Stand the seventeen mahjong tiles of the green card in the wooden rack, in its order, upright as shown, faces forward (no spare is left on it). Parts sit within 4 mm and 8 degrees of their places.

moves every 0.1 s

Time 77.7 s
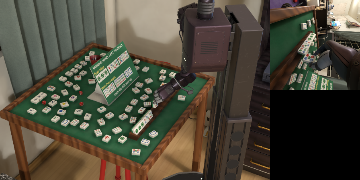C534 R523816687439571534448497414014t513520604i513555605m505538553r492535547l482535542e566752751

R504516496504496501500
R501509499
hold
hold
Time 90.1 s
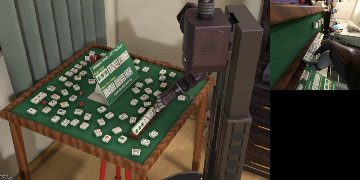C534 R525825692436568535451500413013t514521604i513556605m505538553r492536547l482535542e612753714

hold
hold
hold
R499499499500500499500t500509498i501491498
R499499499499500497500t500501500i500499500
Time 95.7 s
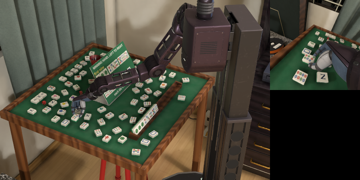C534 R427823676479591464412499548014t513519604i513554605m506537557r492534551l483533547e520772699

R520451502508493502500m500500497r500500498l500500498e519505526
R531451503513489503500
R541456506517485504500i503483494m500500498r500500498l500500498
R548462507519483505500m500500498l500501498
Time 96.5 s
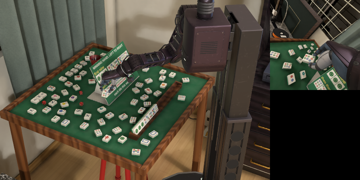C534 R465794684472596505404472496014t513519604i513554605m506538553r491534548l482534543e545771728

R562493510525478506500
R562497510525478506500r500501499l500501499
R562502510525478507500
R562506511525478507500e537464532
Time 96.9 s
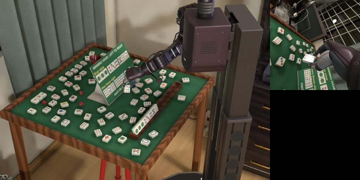C534 R491793689457586527415471456014t513519604i513554605m506538552r492535547l482535543e562760744

R562511511525479506500e533463528
R560516511525479506500e530466521
R559522511525479506500e527471514
R555527510523481506500e521479508
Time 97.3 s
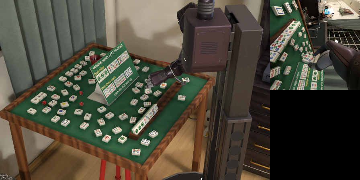C534 R516800695439569539436486425014t513519604i513554605m506538552r492535547l482535543e575746754

R547533509519484505500
R538536507515487504500
R525535504511491502500
R514531502507495501500
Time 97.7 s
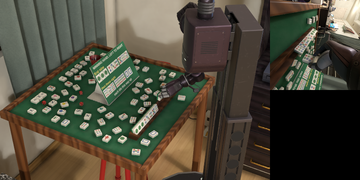C534 R530814698428557541450499413014t513519604i513554605m506538552r492535547l482535543e581745752

R506524500503497500500
R502516500501499500500
R500508500
hold
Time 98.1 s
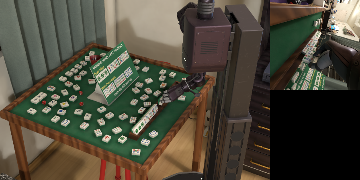C534 R531820699427556540451500413014t513519604i513554605m506538552r492535547l482535543e582748749

R499500499
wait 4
R498500499
hold
R498500499
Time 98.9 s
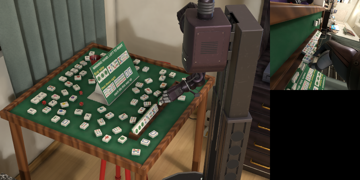C534 R531820699428556540451500413014t513519604i513554605m506538552r492535547l482535543e582748749

hold
hold
R496507499
R493513498
R493513498
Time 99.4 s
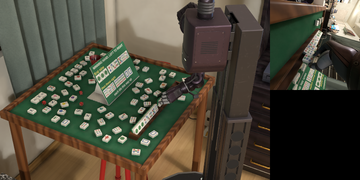C534 R529823698427556540451500413014t513519604i513554605m506538552r492535547l482535543e582750748

R496509498
R497505498
R498502498
R499501498
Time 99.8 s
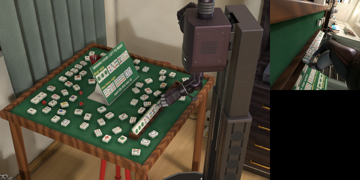C534 R528826698428556540451500413014t513519604i513554605m506538552r492535547l482535543e581752747

hold
R499500499
hold
Rt501514497i502487496r500501500
R499500499499500499500t500505499i500495499
R499499499499500497500t500499500i500501500r500499500
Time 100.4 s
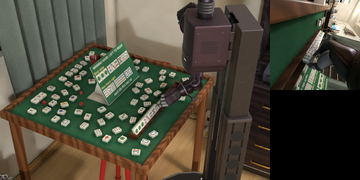C534 R528826698428556540451500413015t513519604i513554605m506538552r492535547l482535543e581752747

R499499499499500497500t500497500i500503500r500499500
R500498499498500497500t500495500i500505500
R504494497498500497500t500487500i500516500m500499504r500500503l500499501
R506489495498501497500t500492500i500513500m500498506r500499503l500498505
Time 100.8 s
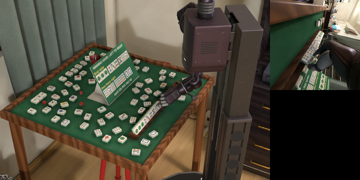C534 R529825697431561539451500413025t513512605i512562606m506538553r492535548l482535543e581750748

R498485500492508496500t500496500i500508499m500499507r500499506l500499504
R486484507485517495500m499500505
R477487512479523493500t500501500m499500504l500500503
R473491514476526492500r500500502l500500502
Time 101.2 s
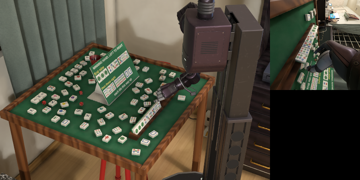C534 R525819700444574539434488426032t513508605i512570605m505536561r492534554l482533547e580747751

R472494515475527492500i500499500
R472496515474527492500l501500501
R473497516474527492500r500500501l501500501e486495508
R474499516475527492500e485495507
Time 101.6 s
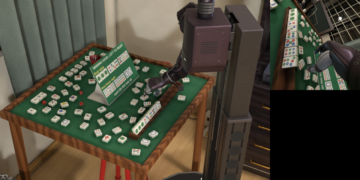C534 R514818706468592524409477465031t513509605i512569605m505536562r492533555l482533549e575745754

R473500516475527492500
R474501516475527491500
R475503516476526492500
R477505516478524493500
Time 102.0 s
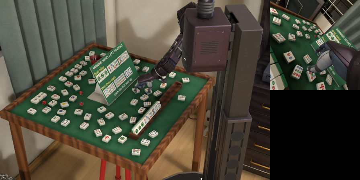C534 R504819713485599498402485511031t513509605i512569605m505536562r492533555l482533550e570743756

R481506513482520494500
R485507510485516495500
R490508506490511496500
R494507503494507497500
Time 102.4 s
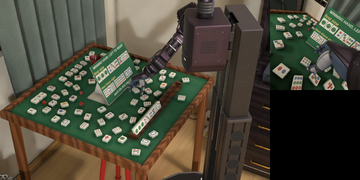C534 R497822717489597478407498536031t513509605i512569605m505536562r492533555l482533550e567744756

R497504501497503499500
R499502500
hold
hold
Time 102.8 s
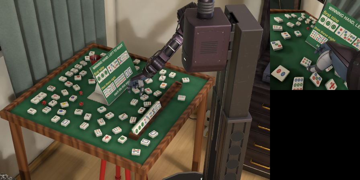C534 R497823717490596476408500539031t513509605i512569605m505536562r492533555l482533550e567745756

hold
hold
R500509499t500505500i500495500
R500518499
R500521499t500505500i500495500
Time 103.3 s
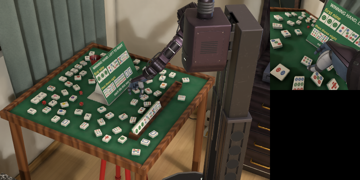C534 R497827717490596476408500539026t513512605i512566605m505536562r492533555l482533550e567748754

R500520499t500504500i500495500
R500516499t500504500e499510494
R500511499t500504500i500496500
R499505500t500504500i500496500
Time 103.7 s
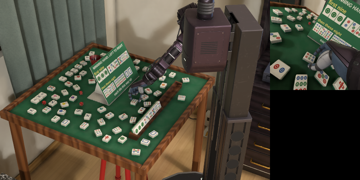C534 R497834717490597476408500539019t513517605i513561605m505536562r492533555l482533550e567752751

Rt500504500i500496500
Rt500504500i500496500
Rt500504500i500496500
Rt500502499i500498499
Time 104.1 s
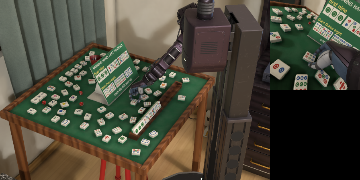C534 R497834717490597476408500539014t513520605i513558605m505536562r492533555l482533550e567753751

R500498499t500509498i501491498m500501499r500500499l500500499
R500489499t501516496i502485496m501500497r500500497l500500498
R500477499501500500500t501518495i502483495
R503465498503497501500i502483495m500500497l500500498
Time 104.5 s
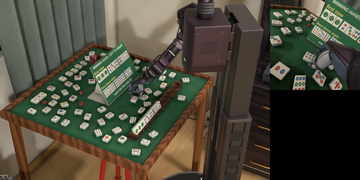C534 R497827717489597477408499539012t513522604i512557605m506536559r492533553l482533548e567750753

R507458496508492503500t502518495m500500497r500500498l501500498
R515458492515485505500i503483495r500500498e500470517
R522462488522478507500m500500497r500500498l500500498e501473514
R526471487526475509500e505481508
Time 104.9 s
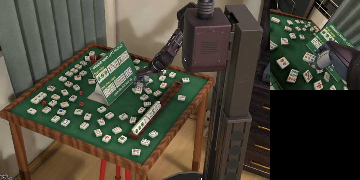C534 R504811715484599498402485513012t513522604i513557605m506536556r492533551l482533545e568738760

R527481487527474509500m500500497r500500498l500500498
R527489488527474509500
R528493488526474509500
R528497488526474509500m500501499r500501499l500501499
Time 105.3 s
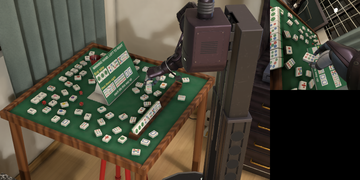C534 R516806711466590526409475468012t513522604i513557605m506536553r492533549l482533544e573735760

R528502488526475508500
R527506489526475508500
R527509489526475509500m500501500r499501499l500501499
R526514490525476508500
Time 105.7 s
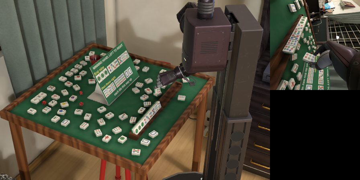C534 R527808707442571541431485429013t513522604i513557605m505538553r492535548l482535543e579737757

R523519491522478507500
R518523493518483506500
R513525495513487504500r500501499
R507521497508492502500
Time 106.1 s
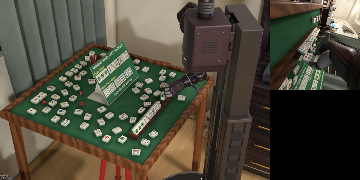C534 R534817705427555541450499413013t513522604i513557605m505538553r491535547l482535542e584742753

R503515498
R500508499
hold
hold
hold
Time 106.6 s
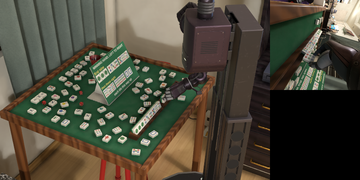C534 R534820705427555541451500413013t513522604i513557605m505538553r491536547l482535542e584744751

hold
R497507500
R494513500
R494513500
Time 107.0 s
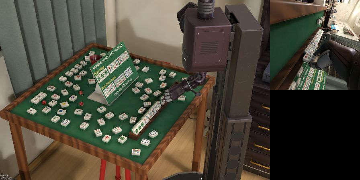C534 R533824705427555541451500413013t513522604i513557605m505538553r491536547l482535542e584746750

R495509499
R497505498
R498503497
hold
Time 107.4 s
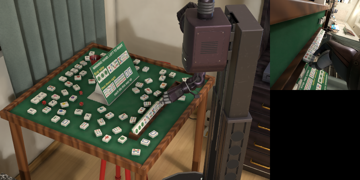C534 R532826705427555541451500413013t513522604i513557605m505538553r491536547l482535542e584748749

hold
hold
R499499499500500499500t501509498i501491498
R499499499499500498500t499500500i500499500
R499499499498500497500t500498500i500502500
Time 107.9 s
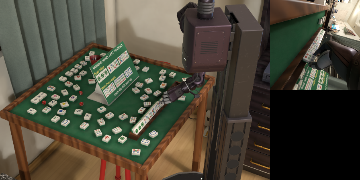C534 R532826705428556541451500413014t513521605i513558605m505538553r491536547l482535542e584748749

R500498499498500497500t500496500i500504500
R504494497499500497500t500489500i500510500m500499502r500500501l500500501
R505488494498500497500t500489500i500511500m500499506r500497503l500498504
R494479492493498498500i500507500m500498506r500499505l500499503
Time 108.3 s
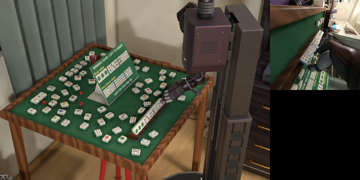C534 R533822703430561538451499413030t513510605i513569605m506537557r491534549l482534545e584745751

R478472491487497499500t500497500m500499506r500499503l501499505
R460474488480497496500m500500504r500500502
R447479485475497493500r500500502l501499503
R441485484475497490500l500499502
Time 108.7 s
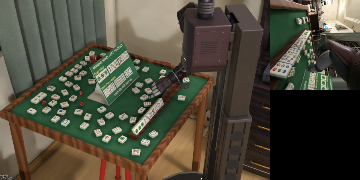C534 R516813697434574514454476414032t513509605i513569605m505536562r492534553l482533549e572740758

R441489483477498486500m500500501r500500502l500500501e461500507
R444493483480500483500r500500502l500500501e461505502
R447496484483502482500e460506499
R452498485486504481500
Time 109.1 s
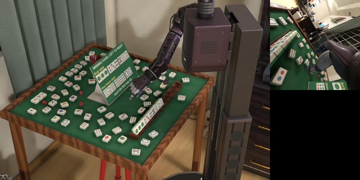C534 R493811690455589492446466423031t513509605i513569605m505536562r492534555l482533550e556742759

R455499485487506481500r500500501
R454501486488508479500
R453503486488509477500
R452505486488510475500
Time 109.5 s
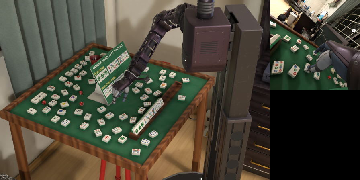C534 R475812683483596479428474436031t513509605i513569605m505536562r492534555l482533550e534742755

R453508486488511475500
R456510487490512476500
R462512488491511478500
R471513492494509483500
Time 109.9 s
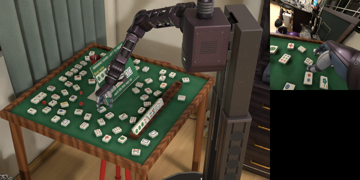C534 R459817677511593465413492451031t513509605i513569605m505536562r492534555l482533550e508735743

R480514496497506489500
R489513497498504493500
R495511498499502496500
R499507499
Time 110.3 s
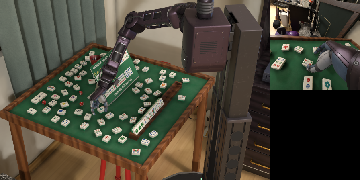C534 R454823676518591462410500456031t513509605i513569605m505536562r492534555l482533550e498732733

hold
hold
hold
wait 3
R502499499
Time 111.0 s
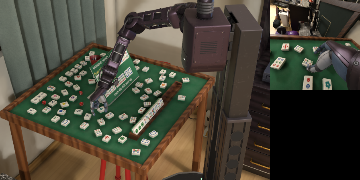C534 R454823677518591462410500456031t513509605i513569605m505536562r492534555l482533550e497733733

hold
R502500499
hold
hold
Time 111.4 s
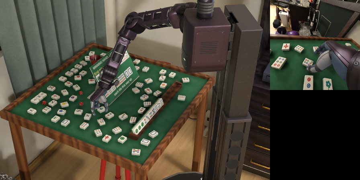C534 R455823676518591462410500456031t513509605i513569605m505536562r492534555l482533550e498733733

R501508500t500504500i500495500
R501518500
R501522499t500504500i500495500
R501520499t500504500i500495500
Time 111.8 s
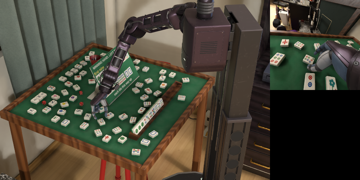C534 R455830677519591462410500456025t513513605i513564605m505536562r492534555l482533550e498737730

R501515499t500504500i500495500
R501510500t500504500i500495500
R501505499t500505500i500495500
Rt500505500i500495500
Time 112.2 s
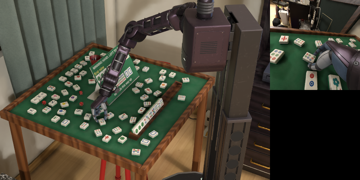C534 R455834677519591462410500456017t513518605i513558605m506536562r492534555l482533550e498741726

R500500499t500505500i500495500
Rt500501500i500498500
Rt500508498i501493498m500500499r500500499l500500499
R501498500t501515496i502486496m500500497r500500498l500500498
R501488500t501519494i502482494r500500497l501500498
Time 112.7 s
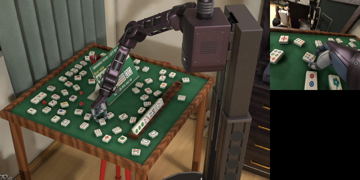C534 R455834677518591462410500456013t513520605i513556605m506536561r492534554l482533549e498741726

R502476500m500500497l501501498
R508465501502499502500t501518495i503481494m500500497r500500498l501501498
R518458504505497505500r500500498
R535458510510493509500m500500497r500500498l500500498e540489549
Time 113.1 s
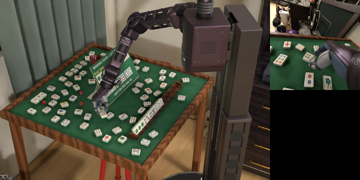C534 R458821678516593466411498454013t513521604i512556605m506536557r492534552l483534547e503734739

R549464516514491513500e550493547
R557471519517490517500m500500497r500500498l500500498
R560479520518489518500
R563486521520489518500
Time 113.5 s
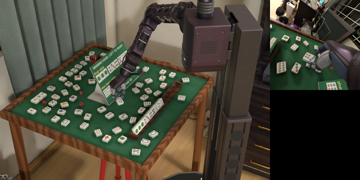C534 R480808687497599490420491441013t513521604i512556605m506536554r492534549l482534545e524731756

R563492521520489517500m500501499r500501498l500501499
R564497521519489518500
R564501521519488518500e528493510
R565505521520488517500
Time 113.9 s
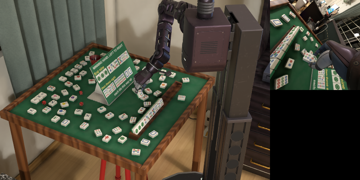C534 R505806698469594516433490427013t513521604i512556605m506537553r492534548l482535544e540727763

R563509521520489517500
R559515520518490517500r500501499l500501499
R554519518516490515500
R543522513513492512500
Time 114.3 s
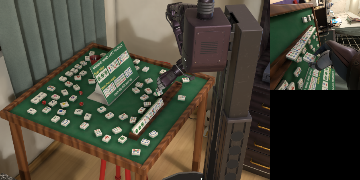C534 R530811708444577532447496416013t513521604i512556605m506537553r492535547l482535543e549734762

R530524509510495509500e519523491
R516521505506497505500e516516493
R507515502e510509496
R501508500e505504498
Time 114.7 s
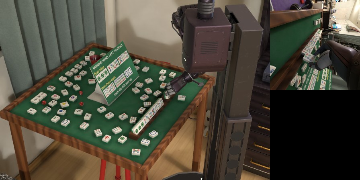C534 R538819711436568535451500413013t513521604i512556605m506537553r492535547l482536543e555741759

Re504500500
hold
hold
R500500499501500500500
